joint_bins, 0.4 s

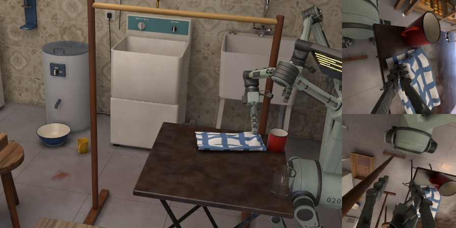R joints 152 30 -108 127 -46 76 -97, 331 -50 942, 14 -2 -99, 0 100 -2, 60. L joints 119 8 -118 94 121 -101 79, 456 75 816, -17 52 -83, -6 84 54, 2. Torso joints 220. Camera 584 1843 1664, 13 -90 -42, -98 -17 6

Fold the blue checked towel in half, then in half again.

128 128 128 128 128 128 128 132 134 127 130 131 135 127 130 0 128
